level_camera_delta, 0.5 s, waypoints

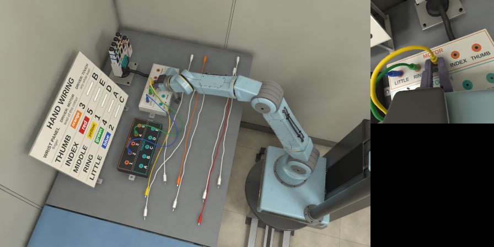R -118 1237 786, -73 61 31, 40 0 92, 10. Base. Camera 1296, 1 90 43, 100 -1 0

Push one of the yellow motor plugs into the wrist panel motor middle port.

R500498500500500500515 B500500500
